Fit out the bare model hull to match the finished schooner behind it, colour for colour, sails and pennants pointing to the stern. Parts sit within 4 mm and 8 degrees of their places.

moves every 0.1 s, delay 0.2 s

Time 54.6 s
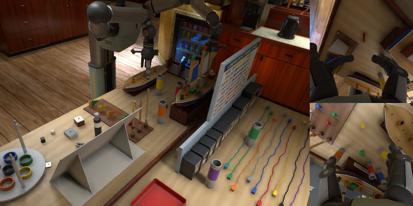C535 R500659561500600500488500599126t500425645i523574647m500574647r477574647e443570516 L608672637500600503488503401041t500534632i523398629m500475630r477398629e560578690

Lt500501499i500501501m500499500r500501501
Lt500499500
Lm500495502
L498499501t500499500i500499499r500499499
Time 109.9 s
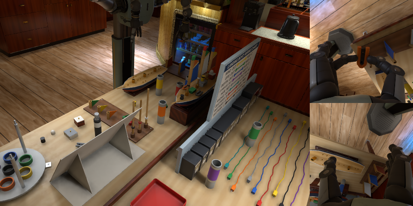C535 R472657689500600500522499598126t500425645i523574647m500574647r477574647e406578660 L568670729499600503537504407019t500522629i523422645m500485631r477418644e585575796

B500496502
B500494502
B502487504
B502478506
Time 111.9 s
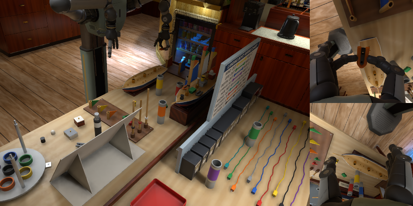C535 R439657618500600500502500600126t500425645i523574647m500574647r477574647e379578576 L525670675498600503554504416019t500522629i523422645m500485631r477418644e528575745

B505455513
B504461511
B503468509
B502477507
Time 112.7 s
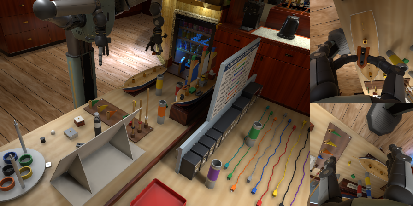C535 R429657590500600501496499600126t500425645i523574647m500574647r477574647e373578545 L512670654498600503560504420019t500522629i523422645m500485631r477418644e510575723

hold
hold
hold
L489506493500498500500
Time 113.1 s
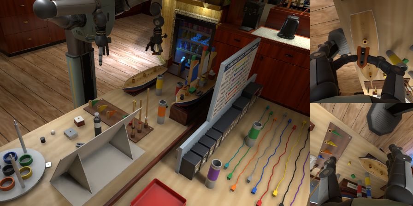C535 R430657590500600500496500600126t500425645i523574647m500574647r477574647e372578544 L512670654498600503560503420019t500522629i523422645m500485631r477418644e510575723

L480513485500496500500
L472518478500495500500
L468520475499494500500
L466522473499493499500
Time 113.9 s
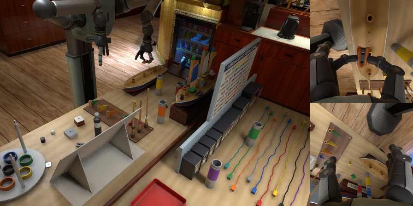C535 R429657590500600500496500600126t500425645i523574647m500574647r477574647e372578544 L493683638498600502570503428019t500522629i523422645m500485631r477418644e511583704

L471525477499494500500
L479523484499495500500
L487521491
L495512497499499500500
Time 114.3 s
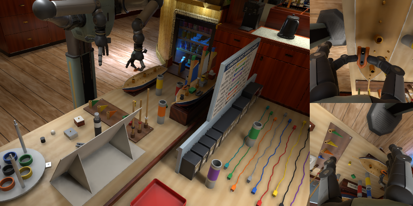C535 R429657590500600500496500600126t500425645i523574647m500574647r477574647e372578544 L479694626498600501577502436019t500522629i523422645m500485631r477418644e507590688

L499503501
hold
hold
hold
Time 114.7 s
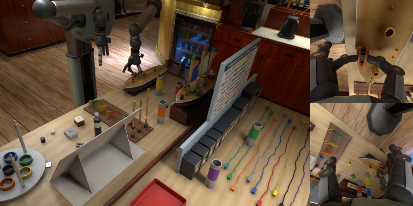C535 R429657590500600500496500600126t500425645i523574647m500574647r477574647e373578544 L476700623498600501579502438019t500522629i523422645m500485631r477418644e506594683

hold
L499499502
L499500503
hold
L500499502t500493496m500509495
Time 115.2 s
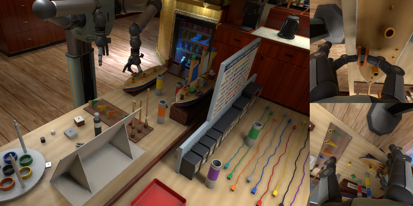C535 R429657590500600500496500600126t500425645i523574647m500574647r477574647e372578544 L476700623498600501578502438019t500522629i523422645m500485631r477418644e506594684

hold
hold
L501502502501499500500
L502504503502498500500
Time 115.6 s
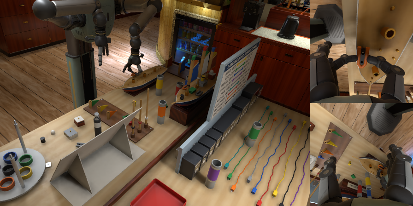C535 R429657590500600500496500600126t500425645i523574647m500574647r477574647e372578544 L476700624498600501578502438019t500522629i523422645m500485631r477418644e506594684

L502505503
L501505502
L500504501
L499503501
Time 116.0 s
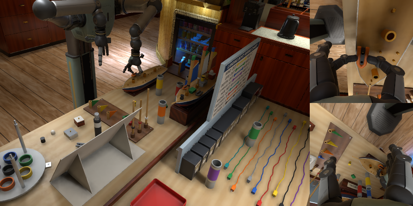C535 R429657590500600500496500600126t500425645i523574647m500574647r477574647e372578544 L477701624498600503579503439019t500521629i523422645m500484631r477418644e506595683

L498502500
L498502499
L499502500
L500502501500500500500
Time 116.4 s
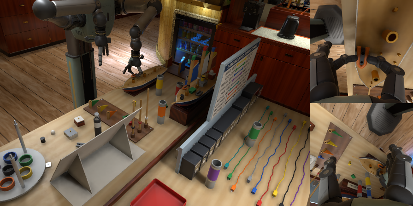C535 R429657590500600500496500600126t500425645i523574647m500574647r477574647e372578544 L477703624498600502579503439019t500521629i523422645m500484631r477418644e506597682

L500503501
L500503502
hold
hold
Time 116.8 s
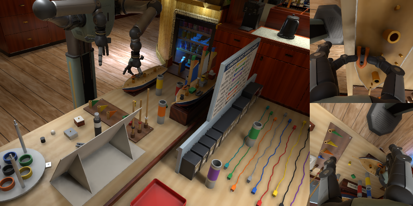C535 R429657590500600500496500600126t500425645i523574647m500574647r477574647e372578544 L477704624498600503579503439019t500521629i523422645m500484631r477418644e505598682

Lt500496498m500508496
Lt500499499m500503499
Lt500501500m500499500
hold
Lt500501500
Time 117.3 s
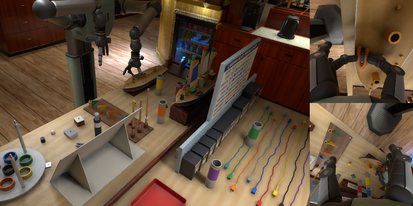C535 R429657590500600500496500600126t500425645i523574647m500574647r477574647e372578544 L477705624498600503579503439019t500522629i523422645m500484630r477418644e506598682

Lt500501500m500498500
Lt500504500m500496500
L499500501t500508500i500492496m500491500r500493496
Lt500510500i500484491m500490500r500488493
Lt500506501r500488492
Lt500502500i500487492r500490493
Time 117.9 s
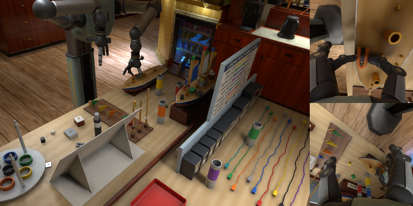C535 R429657590500600500496500600126t500425645i523574647m500574647r477574647e372578544 L477705624498600503579503439028t500525629i523421644m500480631r477417643e506598682

Li500490493r500492494
Lt500499500i500492494r500492493
Li500494495
L500498501
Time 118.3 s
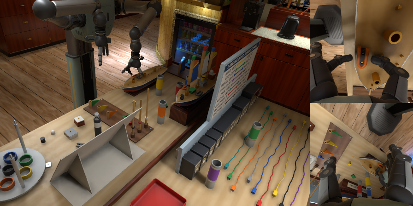C535 R429657590500600500496500600126t500425645i523574647m500574647r477574647e372578544 L477705624498600503580503439041t500531629i523406636m500472631r477404635e505598682

L500491501i500497498r500497498
L500484501r500498498
L500487502r500496496
L499495502
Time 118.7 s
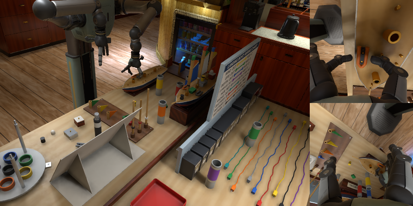C535 R429657590500600500496500600126t500425645i523574647m500574647r477574647e372578544 L477703624498600503580503439040t500530629i523398630m500472631r477401633e505597682

hold
Lr500499499
R502500502t500501500i500499500m500499500r500499500 L500499502500501500500
R515502504t500505500i500495500m500495500r500495500e515490505 L501497505500507500500
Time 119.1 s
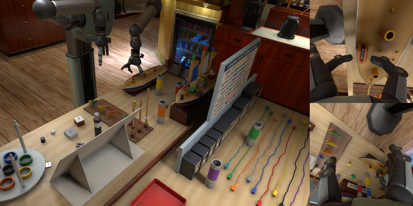C535 R429657590500600500496500600126t500425645i523574647m500574647r477574647e372578544 L477700624498600503580503439040t500530629i523397629m500472631r477398629e505595683

R530505505t500508500i500492500m500492500r500492500e527480511 L502494509500514500500
R543507506t500510500i500490500m500490500r500490500e538473517 L504491512500521500500
R550508507t500510500i500489500m500489500r500489500e544476520 L505490514500524501500
R552509507t500508500i500489500m500489500r500489500e547488518 L504490515500525501500
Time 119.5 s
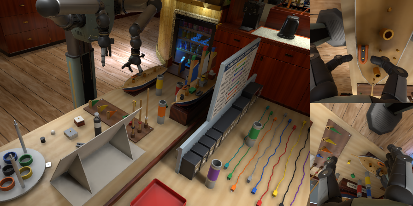C535 R434658590500600501496499600125t500428645i523570647m500570647r477570647e379574547 L477700625498600503575503434040t500530629i523397629m500472631r477398629e506594684

R552509506t500507499i500489499m500489499r500489499e548498516 L503490515500526500500e500484510
R552509506t500506499i500489499m500489499r500489499 L503489514500527500500e500483510
R552509507t500506500i500489500m500489500r500489500 L504490514500526500500e501485512
R552510507t500507499i500489500m500489500r500489500 L504492515500525501500
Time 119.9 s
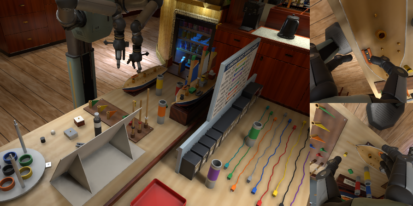C535 R459662593499600500496500600098t500439646i523555647m500555647r477555647e399567555 L479695631499600503541504409040t500530629i523397629m500472631r477398629e506587689

R552509507t500509499i500494500m500494500r500494500 L504495515500523501500
R553509507t500510500i500495500m500495500r500495500 L503500514500517500500
R553510507t500510500i500497500m500497500r500497500 L502505511500511500500
R553510507t500499500i500499500m500499500r500499500 L501504507500506500500
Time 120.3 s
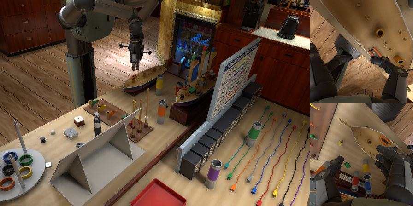C535 R482667596499600501496499600079t500446645i523543646m500543646r477543646e418570564 L481692637500600504504504400040t500530629i523397629m500472631r477398629e507582694

R552510507t500506500i500494500m500494500r500494500
R550511506t500499500i500499500m500499500r500499500
R545512505499500499500t500504500i500499500m500499500r500499500
R534515505i500499500m500499500r500499500
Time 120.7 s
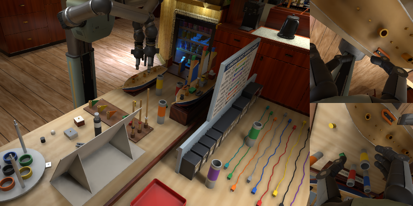C535 R502671598499600501496499600072t500452645i523541646m500541646r477541646e436576578 L482694640500600503494503400040t500530629i523397629m500472631r477398629e508582696

R521518504t500514499i500494500m500494500r500494500
R509512501t500501500i500501500m500501500r500501500
Rt500501500i500501500m500501500r500501500
Rt500498500i500503500m500503500r500503500
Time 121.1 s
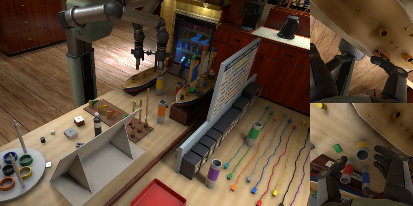C535 R521678601499600500496500600064t500457645i523538646m500538646r477538646e448585592 L482694640500600503494503400040t500530629i523397629m500472631r477398629e507582696

Ri500502500m500502500r500502500
L499500500
hold
R498500500 L499500500
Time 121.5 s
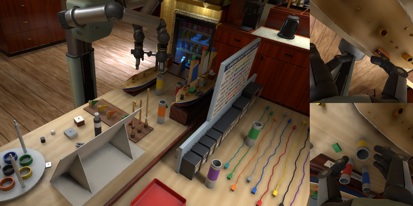C535 R522679601500600500496500600063t500458645i523539646m500539646r477539646e448586593 L482693640500600503494503400040t500530629i523397629m500472631r477398629e507582696

R498500499 L499500499
hold
hold
hold
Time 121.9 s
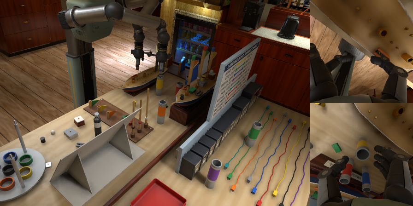C535 R522680601500600500496500600063t500459645i523540646m500540646r477540646e448586592 L482694640500600503494503400040t500530629i523397629m500472631r477398629e507582695

R499508503
R500517505
R500520504
R500517502
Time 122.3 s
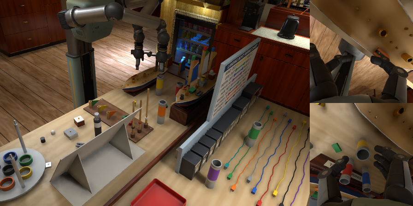C535 R522681601500600500496500600063t500459645i523540646m500540646r477540646e449587592 L482694640500600503494503400040t500530629i523397629m500472631r477398629e507582695

R499510501
R498502500500500500500
R498499500
hold
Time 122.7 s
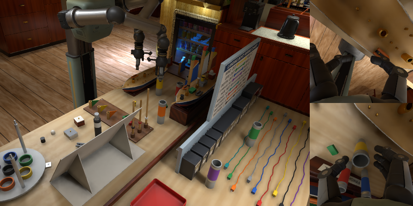C535 R523688602500600500496500600063t500459645i523540646m500540646r477540646e450592593 L482694640500600503494503400040t500530629i523397629m500472631r477398629e507582695

Rt500502500i500498500m500498500r500498500
Rt500505500i500495500m500495500r500495500
Rt500509500i500491500m500491500r500491500
Rt500511500i500489500m500489500r500489500
Rt500512500i500488500m500488500r500488500
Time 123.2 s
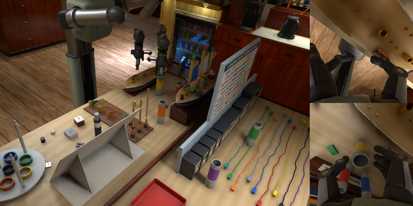C535 R522688602500600500496500600061t500460645i523538646m500538646r477538646e450592593 L482694640500600503494503400040t500530629i523397629m500472631r477398629e507582695

Rt500502500i500499500m500499500r500499500
Rt500508498i500496499m500496499r500496499
Rt500512497i500495499m500494499r500495499
Rt500516495i500492498m500491498r500492498
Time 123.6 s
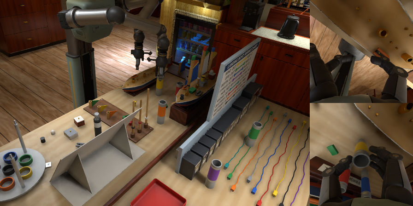C535 R522688602500600500496500600041t500469645i523527647m500528647r477527647e450592593 L482694640500600503494503400040t500530629i523397629m500472631r477398629e507582695

hold
Rt500513496i500494499m500486497r500494499
R501495502t500512497m500483496
R504492505
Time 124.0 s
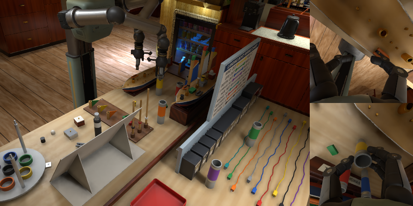C535 R522688602500600500496500600038t500475643i523522645m500531647r477523645e450592593 L482694640500600503494503400040t500530629i523397629m500472631r477398629e507582695

R507494508i500498500r500495499
R508497510t500513497r500495499
R506502508
R503505506
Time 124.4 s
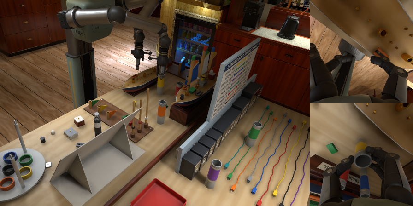C535 R525687604500600500496500600038t500475644i523518645m500530647r477522645e452592596 L482694640500600503494503400040t500530629i523397629m500472631r477398629e507582695

R501504503
hold
hold
hold
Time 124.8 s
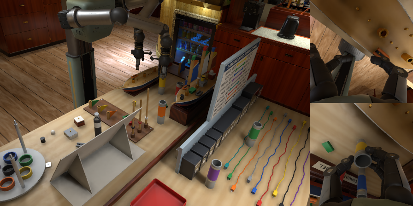C535 R527688606500600500496500600038t500475644i523518645m500530647r477521646e454595601 L482694640500600503494503400040t500530629i523397629m500472631r477398629e507582695

hold
Rt500509497m500488498r500497499
Rt500503499m500496499r500499500
Rt500499500i500501500m500501500r500501500
R498500500
Rt500499500i500502500m500501500r500501500
Ri500502500m500501500r500501500
Rt500497500i500504500m500503500r500504500
Rt500493500i500510501m500506500r500510500
Rt500489500i500515501m500509499r500512500
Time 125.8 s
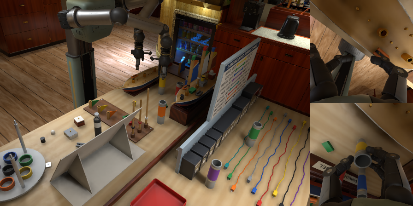C535 R527688606500600500496500600042t500472645i523519645m500532647r477523646e454595601 L482694640500600503494503400040t500530629i523397629m500472631r477398629e507582695

Rt500489500i500516501m500509499r500512500
Ri500511501m500506500r500508501
Rm500502500
Ri500503500m500499500
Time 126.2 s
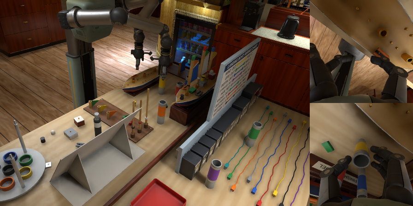C535 R527689606500600500496500600058t500464645i523532646m500540646r477534646e454595601 L482694640500600503494503400040t500530629i523397629m500472631r477398629e507582695

Rm500497500r500501500
R498497500i500501500m500497500
R498491500
R498484499
R498480499
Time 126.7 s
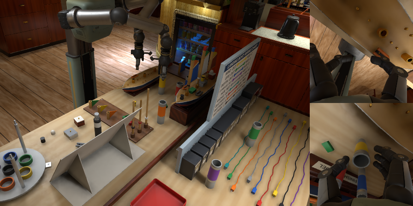C535 R527688606500600500496500600063t500460645i523539646m500540646r477538647e454595601 L482694640500600503494503400040t500530629i523397629m500472631r477398629e507582695

R497482500
R497488500
hold
hold
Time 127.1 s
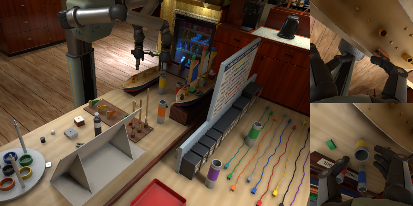C535 R527681606500600500496500600062t500460645i523539646m500540646r477539647e453590601 L482694640500600503494503400040t500530629i523397629m500472631r477398629e507582695

hold
hold
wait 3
R493494496500494500500
R487490492500487500500t500499500i500501500m500501500r500501500
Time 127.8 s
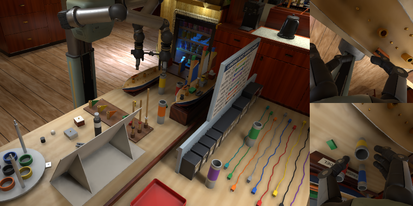C535 R527680606500600500496500600062t500460645i523539646m500540646r477539647e452590601 L482694640500600503494503400040t500530629i523397629m500472631r477398629e507582695

R483493487500480500500 L498499500
R481501486501475500500
R481505485501472500500t500499500r500501500
R482508484500471500500
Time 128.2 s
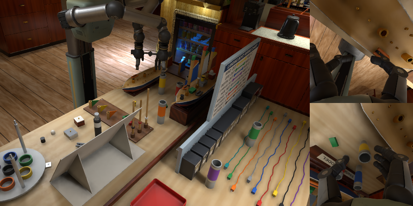C535 R522678602500600500473500596063t500459645i523539646m500540646r477539647e449585595 L482694640500600503494503400040t500530629i523397629m500472631r477398629e507582695

R482508485500471500500e491500482
R482508486500472500500e491504480
R481508486500472500500e491505481
R482508486500471500500e491504483
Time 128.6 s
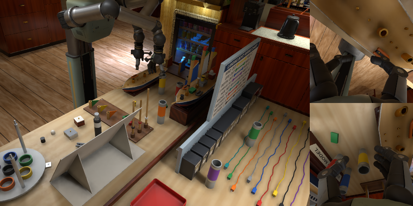C535 R515682595500600500435500576063t500459645i523540646m500540646r477540647e444582586 L482694640500600503494503400040t500530629i523397629m500472631r477398629e507582695

R482508486500471500500e491505483
R482507486500471500500e490505483
R482508486500471500500e490506483
R482508486500472500500e490506484
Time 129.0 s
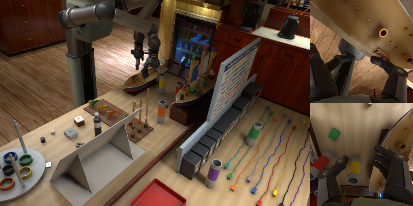C535 R507685589500600500409500541063t500459645i523540646m500540646r477540647e439583577 L482694640500600503494503400040t500530629i523397629m500472631r477398629e507582695

R482508486500472501500e490507485
R482508486500471501500e489507485
R482508487500471500500e489508485
R482508486500471500500e488508485
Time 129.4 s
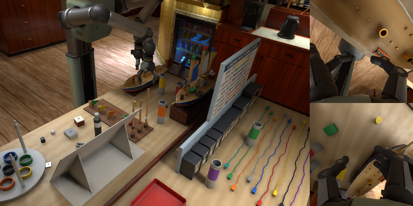C535 R500689582500600500400500499063t500459645i523540646m500540646r477540647e433585569 L482694640500600503494503400040t500530629i523397629m500472631r477398629e507582695

R482509486500471500500e488508486
R483509487500472500500e489509487
R484511488500472500500e491510489
R486512489500474500500e493512490
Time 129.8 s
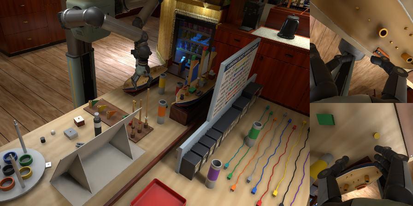C535 R493693575500600500410500456063t500459645i523540646m500540646r477540647e427587562 L482694640500600503494503400040t500530629i523397629m500472631r477398629e507582695

R489514492500480501500e496512493
R492514495500487500500
R496509498500493500500
R498502500
